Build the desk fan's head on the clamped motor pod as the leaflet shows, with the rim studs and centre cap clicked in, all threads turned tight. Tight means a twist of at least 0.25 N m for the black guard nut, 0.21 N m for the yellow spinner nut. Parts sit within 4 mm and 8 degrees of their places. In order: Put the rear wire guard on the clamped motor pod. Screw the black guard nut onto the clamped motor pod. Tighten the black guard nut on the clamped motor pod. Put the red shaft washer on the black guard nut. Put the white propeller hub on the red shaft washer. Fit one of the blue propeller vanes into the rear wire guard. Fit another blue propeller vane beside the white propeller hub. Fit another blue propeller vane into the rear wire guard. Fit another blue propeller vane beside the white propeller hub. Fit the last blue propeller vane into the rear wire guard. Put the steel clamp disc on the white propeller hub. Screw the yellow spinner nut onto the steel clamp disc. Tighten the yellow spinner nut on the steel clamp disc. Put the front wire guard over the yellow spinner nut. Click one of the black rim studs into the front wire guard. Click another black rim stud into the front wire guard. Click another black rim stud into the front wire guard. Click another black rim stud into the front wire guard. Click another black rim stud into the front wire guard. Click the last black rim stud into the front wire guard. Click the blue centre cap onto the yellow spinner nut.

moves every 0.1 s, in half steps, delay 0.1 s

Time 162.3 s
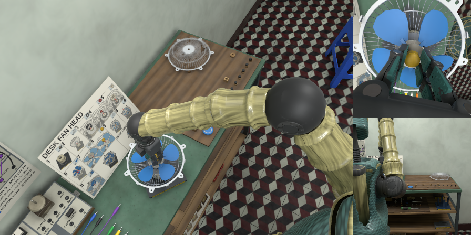C558 R452755367500600501572500431026e546630335

hold
R500500500500500500500
hold
hold
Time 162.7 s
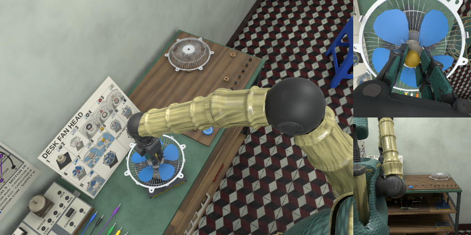C558 R452755367500600500572500430026e546630335

hold
R500500500500500500511
hold
hold
hold
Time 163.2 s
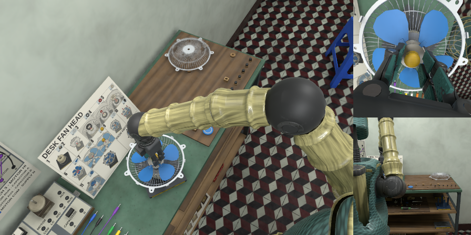C558 R452755368500600500572500430037e546630335

hold
R499500496500470500500
R498500491498426499500
R498502493498398499500e525508585
R498502499500390500500
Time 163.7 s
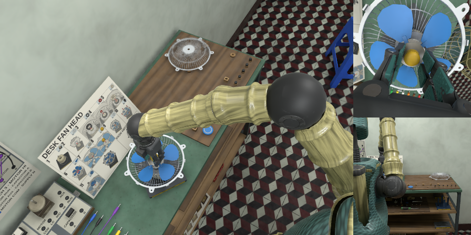C558 R452755366500600500587500451037e548630340

R499500502500390500500e528518589
R501498498500390500500
R500500500500392500500e525528586
R500500500500392500500
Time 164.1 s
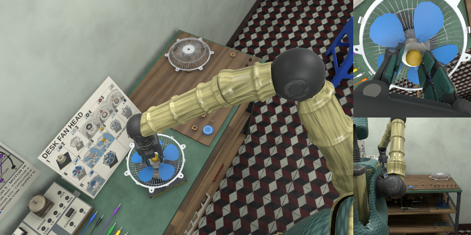C558 R452755366500600500595499532037e553634359

R501500502498392499500
R500500500498392499500e518542580
R500500500500392500500
R499502502500392500500e515546571
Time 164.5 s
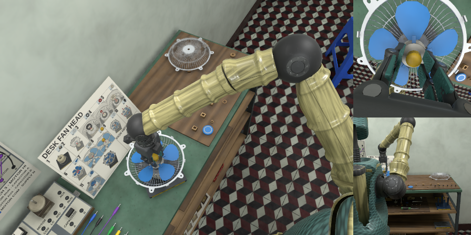C558 R452755366500600500549500587037e558641377

R500500500500392500500
R500500500500390500500e511550562
R500500500500390500500
R500502500498392499500e506552552
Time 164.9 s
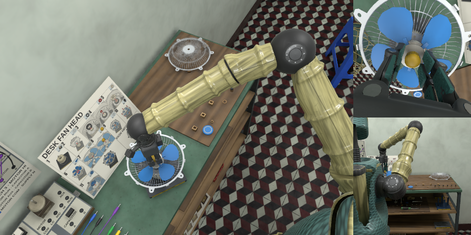C558 R452755366500600501459499591037e560651392

R500502500501390498500
R500502500500390500500e504550545
R500500500500390500500
R500500500500392500500e503550538
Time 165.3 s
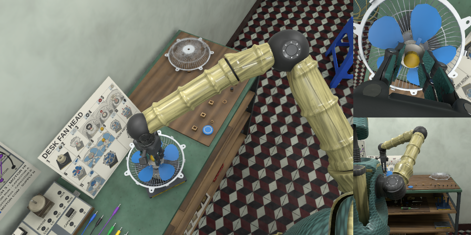C558 R452755366500600500405500532037e561662402

R500500500500392500500
R500502500501392498485e499548531
R501500498500420500500
R500502500500464500500
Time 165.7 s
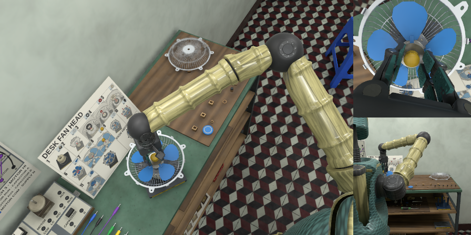C558 R452755366500600500413500451032e562672409

R498500499500492500500
hold
R499500498500530500500
R499500498500574500500e499472481
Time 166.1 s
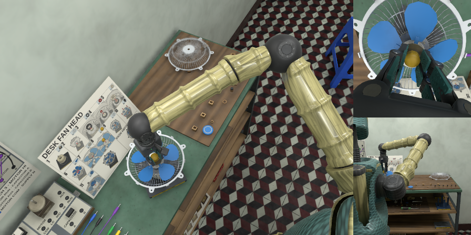C558 R452755366500600500422500438027e562674411

R499500498500602500500
R499500498500610500500e499456468
R499500498500610500500
R499500498500610500500e498454464
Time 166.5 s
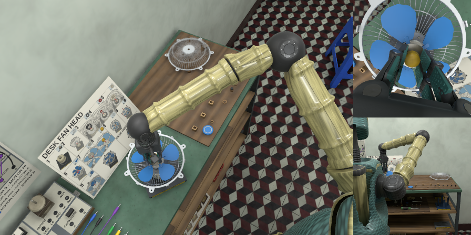C558 R452755366500600500400500500027e562667405

R499500498502610501500
R499500496502608501500e495452455
R499500496500608500500
R499500496500608500500
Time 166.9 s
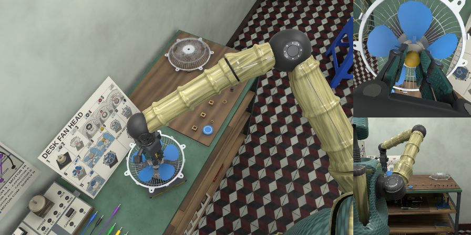C558 R452755366500600500433500574026e561656397

R499500496502608501500e490450443
R499500496502610501500
R500500494500608500500
R498500493500608500500e485456429
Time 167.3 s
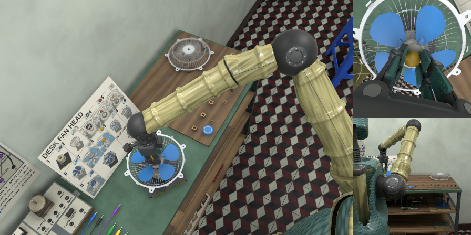C558 R452755367500600500499500600026e559646384

R498500493500608500500
R498500493500608500500e481462422
R498500491501608498500
R498500491500608500500e477470416
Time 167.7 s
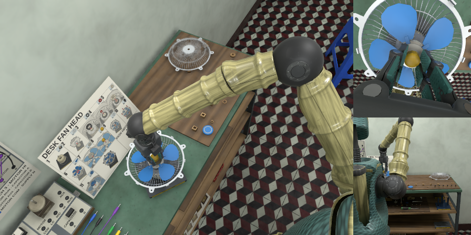C558 R452755367500600500579500561026e556637369

R497500489500610500500e475474414
R497500489501608498500e472480411
R497500489501606498500e470484410
R497500489500608500500e471488408
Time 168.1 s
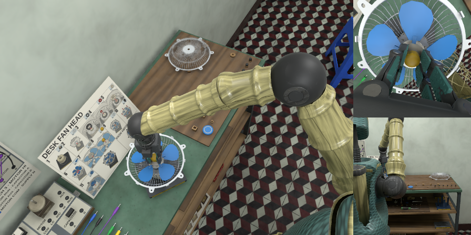C558 R452755367500600500599500483026e551631350

R498500487500604500500e474494424
R498500487500596500500e484500456
R497500489500592500500e494500479
R497500489498590499500e498500499
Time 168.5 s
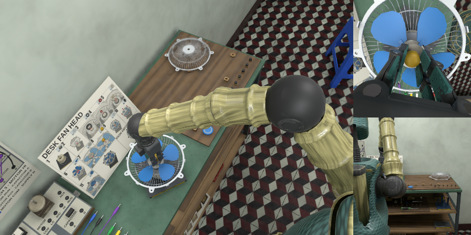C558 R452755367500600501558501418026e546630336

R497500489498588499500e501500504
R497500489498558501500e500500500
R497500489498522501500
hold
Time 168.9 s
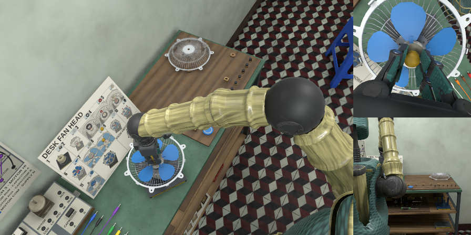C558 R452755367500600500502500400026e546630335

R497500489498500499500
hold
R499500498500500500500
hold
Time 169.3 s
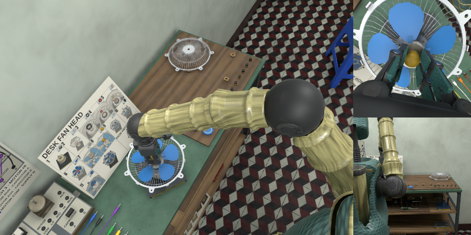C558 R452755367500600501499501400026e545630334

hold
hold
R500500500500500500500
hold
